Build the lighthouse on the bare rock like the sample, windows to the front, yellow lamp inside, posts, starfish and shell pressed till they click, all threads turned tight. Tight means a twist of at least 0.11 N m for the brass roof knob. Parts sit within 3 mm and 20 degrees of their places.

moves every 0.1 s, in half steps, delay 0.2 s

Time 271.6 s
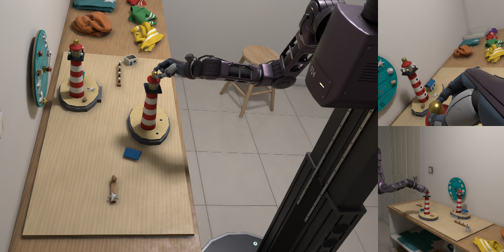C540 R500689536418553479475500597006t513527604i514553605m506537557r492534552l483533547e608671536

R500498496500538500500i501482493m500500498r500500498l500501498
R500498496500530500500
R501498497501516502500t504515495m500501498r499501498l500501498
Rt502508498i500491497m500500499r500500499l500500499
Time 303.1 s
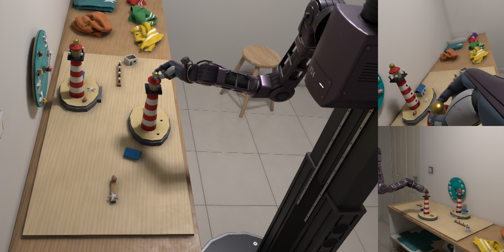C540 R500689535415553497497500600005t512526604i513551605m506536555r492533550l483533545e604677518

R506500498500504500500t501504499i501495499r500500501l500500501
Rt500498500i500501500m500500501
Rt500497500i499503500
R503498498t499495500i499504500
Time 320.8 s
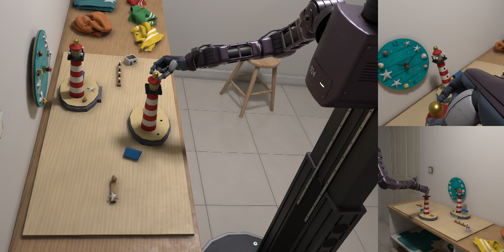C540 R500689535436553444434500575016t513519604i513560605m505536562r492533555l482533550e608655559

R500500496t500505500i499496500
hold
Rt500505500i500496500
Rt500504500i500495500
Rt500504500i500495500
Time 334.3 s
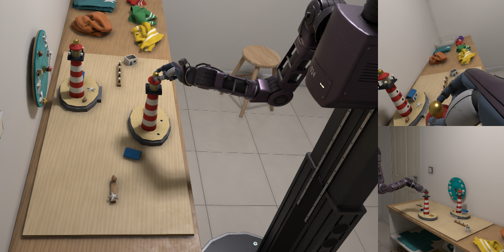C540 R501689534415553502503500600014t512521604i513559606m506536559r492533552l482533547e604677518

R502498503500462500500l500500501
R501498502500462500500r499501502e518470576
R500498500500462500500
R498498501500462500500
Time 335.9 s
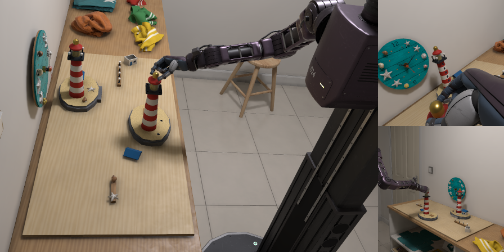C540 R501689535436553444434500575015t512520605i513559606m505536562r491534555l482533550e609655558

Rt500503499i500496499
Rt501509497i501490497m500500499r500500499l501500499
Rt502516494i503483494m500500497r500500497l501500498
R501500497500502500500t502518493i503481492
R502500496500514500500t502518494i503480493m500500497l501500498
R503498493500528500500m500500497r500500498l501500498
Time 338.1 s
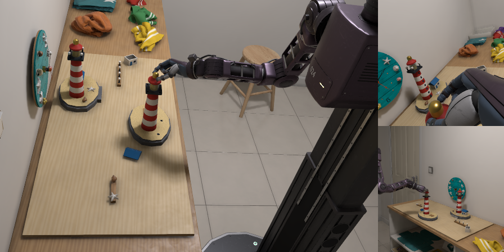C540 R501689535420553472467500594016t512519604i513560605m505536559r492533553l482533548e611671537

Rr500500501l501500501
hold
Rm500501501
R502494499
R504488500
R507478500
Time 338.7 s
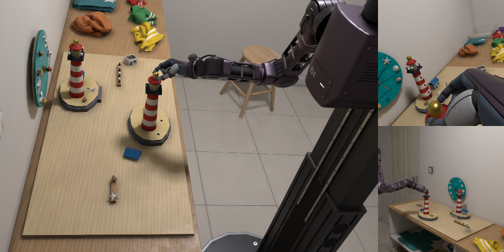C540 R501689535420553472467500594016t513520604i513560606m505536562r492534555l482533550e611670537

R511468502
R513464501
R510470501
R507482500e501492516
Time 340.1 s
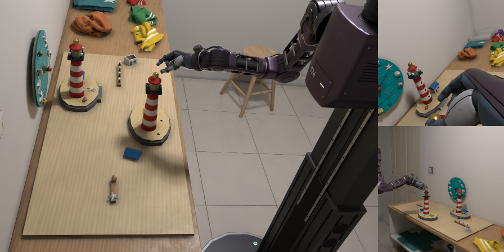C540 R504681536420553472467500594028t512512606i513569607m505538575r492534555l482533550e612668541

Ri504508498m502531505
Rm502514499
hold
Ri501503499m500502500
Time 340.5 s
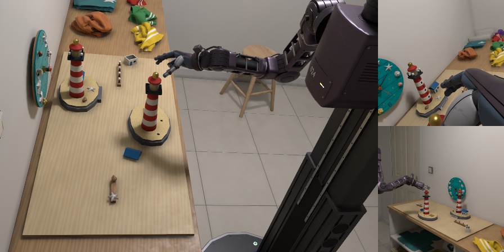C540 R504681536420553472467500594081t513491603i519587605m505586605r492534555l482533550e612668541

hold
hold
hold
hold
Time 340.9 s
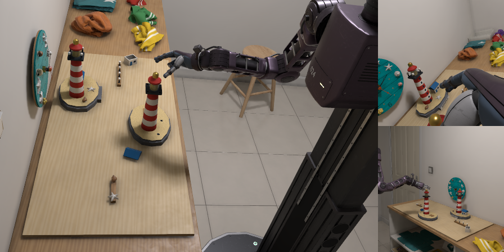C540 R504681536420553472467500594081t513490603i520587605m505590605r492534555l482533550e612668541

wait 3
Re502506489
Re507520460
Re507532434
R501498497e504534419
Re498532416
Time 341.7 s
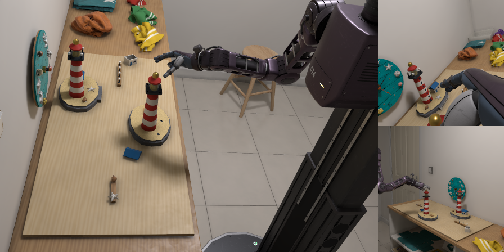C540 R504681536420553472467500594081t513490603i520588605m505590605r492534555l482533550e613670538

Re495526415
R498500501500498500500t500507501i500495500m500495500e491516442
R497502507501490497500e494502494
R494502513503482493500t500506501i500496500m500495500
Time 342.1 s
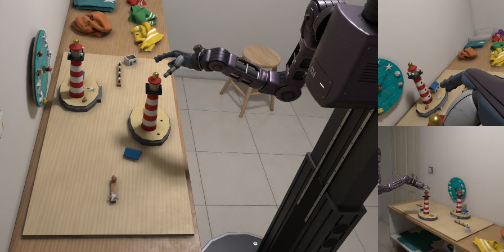C540 R504681536420553471466500594081t513490603i520588605m505590605r492534555l482533550e613676522

R492502524505472490500i500501499m500496500
R490504528507464488500i500503498
R490504528508462487500
R489504526508462487500i501505498
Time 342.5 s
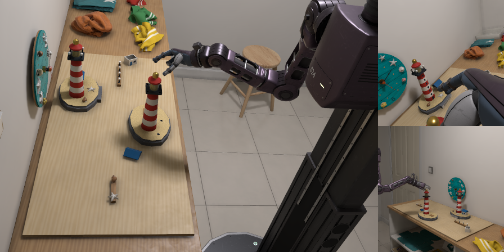C540 R503681539427557462453500588071t513497604i519579607m505583605r492534555l482533550e612672534

R489504524508462487500i501502498e485422612
R489506524510460489500e479412607
R491508523511460491500i500501498e473406594
R491512520511462491500i500501499e465404582
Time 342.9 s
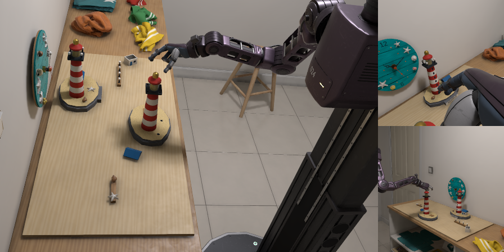C540 R501683544444565448432500573071t513497604i520581607m505582605r492534555l482533550e608658556

R493514514511462491500e455402570
R493516514511462491500e450412551
R493518514512464492500e452438529
R493522512513464494500
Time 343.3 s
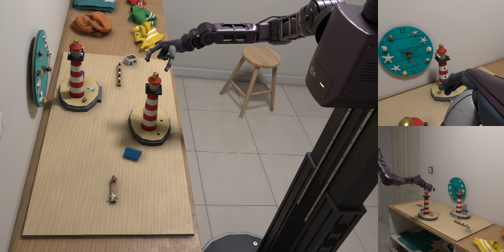C540 R500685547461571442417500555072t513497604i520581605m505582605r492534555l482533550e603644567

R494522509514462496500
R493522504512462497500
R495524503512460497500
R496526500513460499500
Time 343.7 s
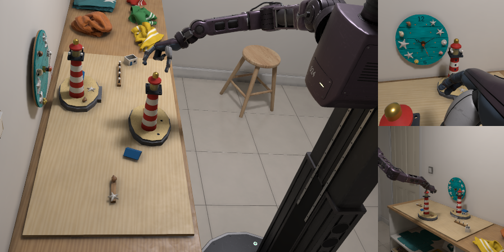C540 R499690551482579441405500530072t513497604i520581605m505582605r492534555l482533550e593639568

R495528496516462499500
R496530483514464500500
R500532467512470500500
R503530457507478500500
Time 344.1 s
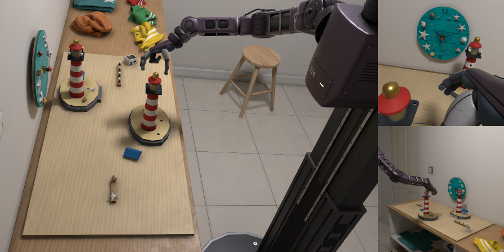C540 R499695551496583445400500507072t513497604i520581605m505582605r492534555l482533550e587643564

R506522461
R503512472503498501500
R504506483
hold
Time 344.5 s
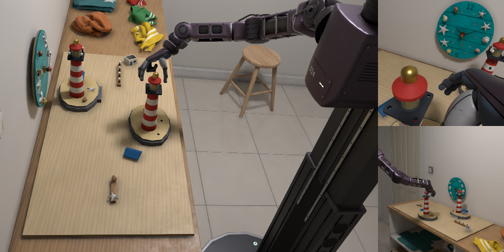C540 R499702544504586449400500491072t513497604i520581605m505582605r492534555l482533550e583646559

hold
hold
R501500487
R504500476
R505502471
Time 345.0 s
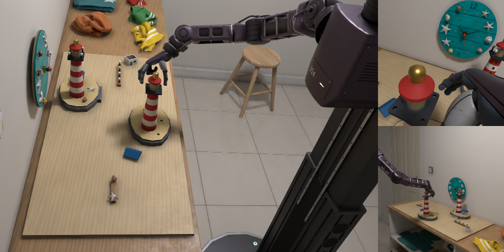C540 R499702543504586450400500492072t513497604i520581605m505582605r492534555l482533550e584647559

R506502472
R504500481
hold
hold
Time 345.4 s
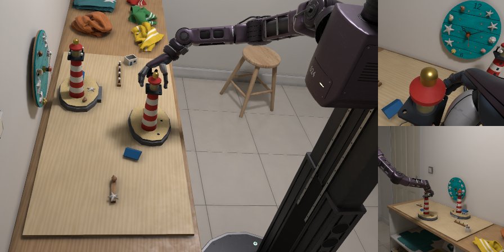C540 R500703539504587450400500492072t513497604i520581605m505582605r492534555l482533550e585647559

Rt500506500i500494500m500495500
hold
Rt500506500i500494500m500495500
Rt500506500i500494500m500495500
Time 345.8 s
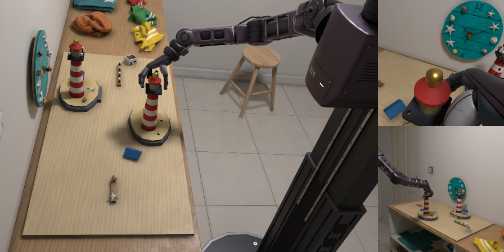C540 R500703538504586450400500492066t513500604i520578605m505579605r492534555l482533550e585647560

Rt500506500i500494500m500495500
Rt500506500i500499500m500495500
Rt500501500i500498500m500499500
Rt500509500i499494500m500497500r500500499l500500499
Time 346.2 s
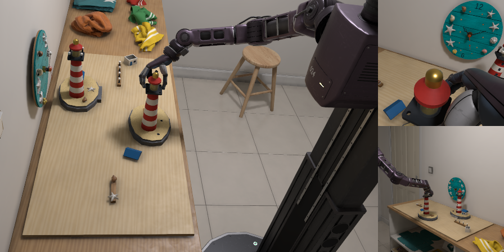C540 R500703538504586450400500492055t513506604i520573605m505574605r492534555l482533550e585647559

Rt501517499i499490500m500493499r500500497l500500498
Rt501523497i499488499m500489498
R501500497500498500500l501500498
R499500498500494500500i499487500m500489499r500500498l501500498
R499500498500490500500r500500498
R498500497500486500500t501522497r500500498l500500498
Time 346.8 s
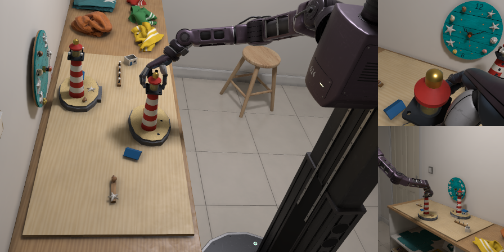C540 R500703538504586450400500491052t513508604i520572605m505573605r492534553l482533548e585647559

R498500497500482500500
R498500497500482500500i499487499r500500498l500500498
R498498497500484500500t499517498i500490499m500493499
R500498496t499506500i500497500m500498500r500501500l501500500
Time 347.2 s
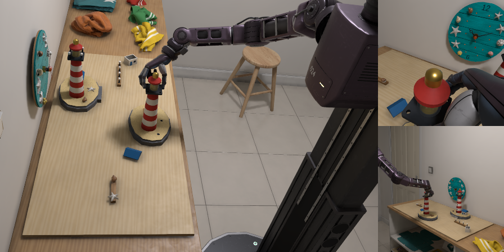C540 R499703538509586450402500481052t514508605i520572606m505572605r492534550l482533545e581648557

Rt500499500i500501500m500501500r500500501l500500501
Rt500497500i500504500m500503500
Rt501496500i500505500m500505500
Rt500490500i500510500m500510500r500500502l500500502
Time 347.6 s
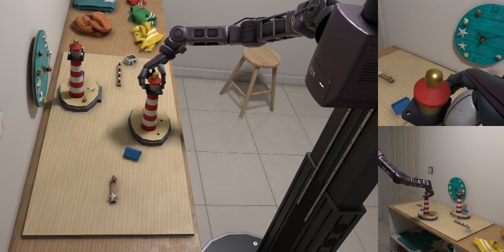C540 R499703538512586451403500476054t513506605i520573605m505573605r492534550l483533545e579648556

Rt499492500i500506500m500507500r500500503l500500503
Rm500503500r500500503
Rt499500500i500499500r499500503l500500502
hold
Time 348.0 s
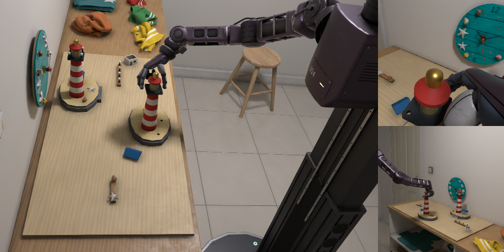C540 R499703538512586451403500476073t513497605i520582605m505582606r492534553l482533547e579648556

Rl500500502
Rr500500501
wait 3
R502500499500502500500t500504500i500495500m500496500
hold
Ri500496500m500496500
Rt500503500i500496500m500495500
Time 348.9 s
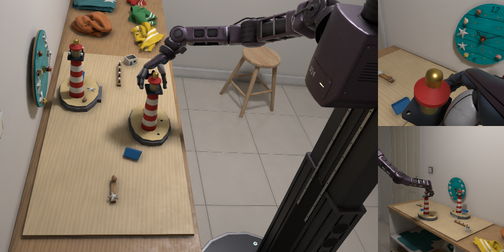C540 R499703538512586451403500476070t513498605i520580605m505581606r491534556l482533550e579648556

Rt500503500i500495500
Rt500503500m500495500
Rt500503500i500501500m500495500
Rt500503500i500501500m500495500
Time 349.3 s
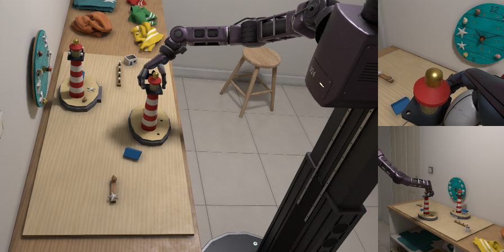C540 R499703538511586451403500477058t513503605i520574605m505574606r491534556l482533550e579648556

R503498498t500503500m501500500
Rt500500499
Rt500506500i500496500m500495499r500500499l500500499
Rt501514499i499492500m500491498r500500498l501500498
R502498496502502499500t501521499i499489500m500488498r500500497
R503498498500504500500t501520498l501500498
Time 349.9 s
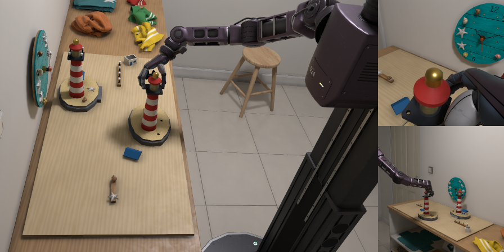C540 R499703538511586451403500477054t513506604i520573605m505573606r491534555l482533550e579648556

R503496498501508502500t501522497i499488499m500487498r500500498l501500498
R503498498501512502500t501521497r500500498
R504498500500514500500r500500498l500500498
R504498500500516500500t502521497r500500498l500500498
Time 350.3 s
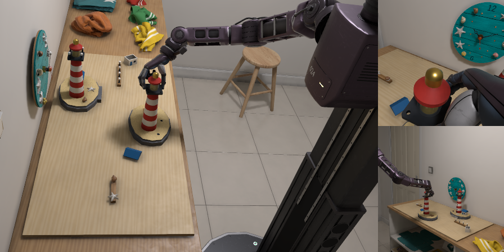C540 R499703538509587451402500482051t512508605i520572605m505571606r492533552l483533547e581648557

R504498500501516502500e517492515
R504496500501512502500r500500498l500501498
R504496500498510501500t502516498i499492499m500491498
R503496498t500505500i500497500m500497500r500501500l501500500
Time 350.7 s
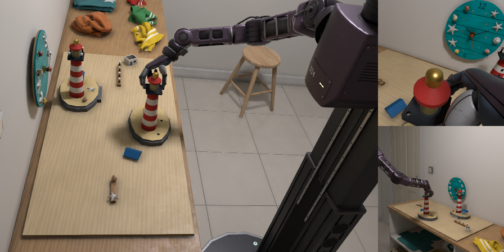C540 R500703538505587450400500490051t512507604i520572605m505571606r492533550l482533545e584647559

Rt500499500i500501500m500501500r500500501l500500501
Rt500497500i500503500m500503500
Rt501495500i500505500m500504499l500499501
Rt501490500i500510500m500510499r500500503l500499502
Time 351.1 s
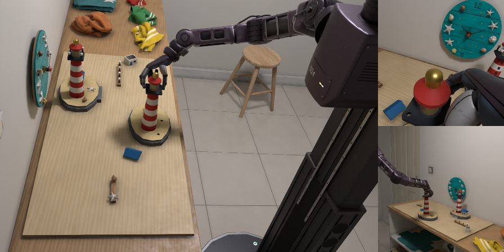C540 R500703538504586449400500493055t511506604i520573605m505573606r492533550l482533545e585646560

Rt501492500i500507500
Rt501496500i500503500m500505500r500500503
Rr500501503l501500501
Rm500499500r500500502l501500501
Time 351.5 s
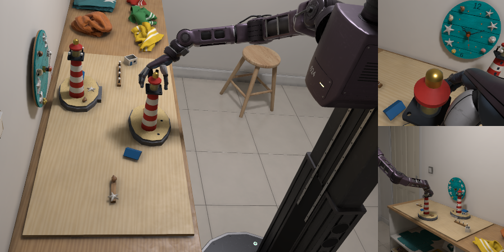C540 R500703538503586449400500494073t512497604i520582605m505583605r492533552l482532547e585646560

Rl500500501
Rr500500501l500500502
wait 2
R501500497501498502500
R501500497501494502500l500500501
R499500498500492500500
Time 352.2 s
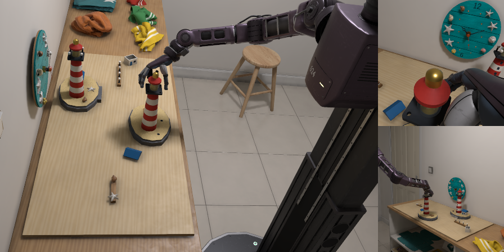C540 R500703538503586449400500494073t513497604i520582605m505582605r492534555l482532549e585646560

R499500498500492500500
hold
hold
R502498496
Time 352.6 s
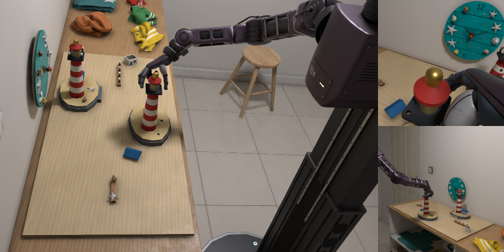C540 R500703538505586450401499489073t513497604i520582605m505582605r492534555l482532550e584647559

Rt500505500i500495500m500495500
hold
Rt500505500i500495500m500495500
Rt500505500i500495500m500495500
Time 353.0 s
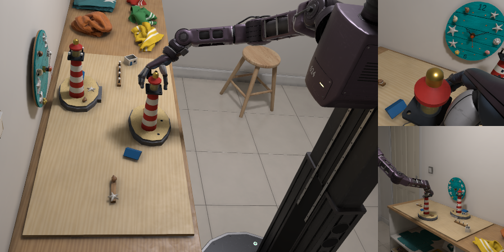C540 R500703538505586450401499489065t513500605i520578605m505578605r492534555l482532550e584647559

Rt500505500i500495500m500495500
Rt500505500i500495500m500495500
Rt500504500i499500500m500495500
Ri499499500m500499500
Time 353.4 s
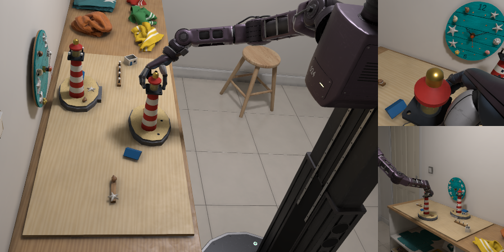C540 R500703538505586450401499489055t513506605i520574605m505573605r492534555l482532550e584647559

Rt500511500i499494500m500495499r500500498l500501499
Rt501519498i500490499m500491498l501500498
Rt501522497i500489499m500489498r500500497l501500498
R499498498502496499500t501522497i499488499m500488498l501500498
R499498498502490499500r500500498l500500498
R499498498500488500500i499487499r500500498l500500498
R499496498500488500500t500517498i500491500m500493499
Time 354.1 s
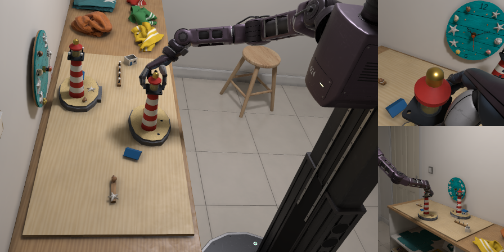C540 R500703538507587450401500487051t513508605i520572605m505571605r492534552l483533548e583647559

R499496498500492500500t500506500i500497500m500498500r500500501l501500500
Rt499499500i500501500m500502500l500500501
Rt499497500i500503500m500504500
Rt499496500i500505500m500505500l500500501
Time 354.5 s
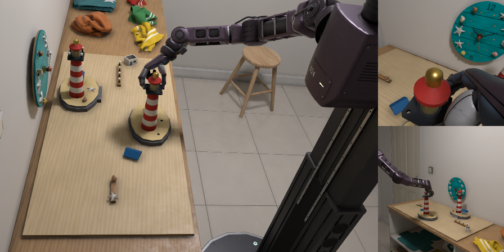C540 R499703538510586451402501480053t514506605i520573605m505571605r492533552l483533546e580647557

Rt499491500i500509500m500509500r500500501l500500501
Ri500506500r500500502l500500501
Rt500496500l500500502
Rm501501500
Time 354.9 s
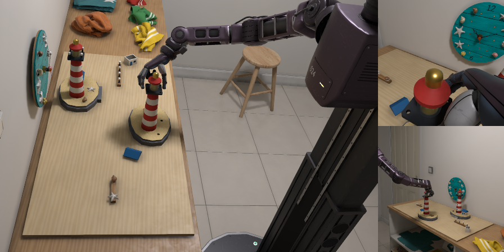C540 R499703538510586451402500480071t513497605i520581605m505580605r492533553l482533548e580647557

Rr500500501
Rl500500501
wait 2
R500496504
R498494516
R495488532
